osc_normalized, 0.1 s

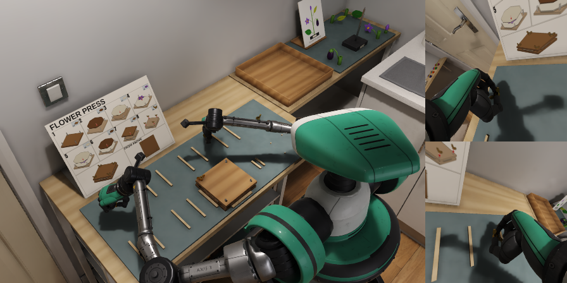R 625 -80 67, 0 1 -100, 81 -59 0, 2, tips 18 33 107, 18 57 108, 6 45 63, -10 42 56, -22 42 51. L 598 365 66, 0 1 -100, -75 -66 -1, 2, tips 18 -34 107, 18 -57 108, 6 -45 63, -10 -42 56, -22 -42 51. Base. Camera -199 653 1173, 52 -48 -71, -68 -73 0

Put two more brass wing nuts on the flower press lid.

[-0.032, -0.001, 0.003, -0.002, -0.003, 0.099, 1.00, 0.000, 0.000, 0.000, 0.000, 0.000, 0.000, 0.000, 0.000, 0.000, 0.000, 0.000, 0.000, 0.000, 0.000, 0.000, -0.074, -0.094, 0.002, -0.001, -0.001, -0.113, 1.00, 0.000, 0.000, 0.000, 0.000, 0.000, 0.000, 0.000, 0.000, 0.000, 0.000, 0.000, 0.000, 0.000, 0.000, 0.000, 0.000, 0.000, 0.000]
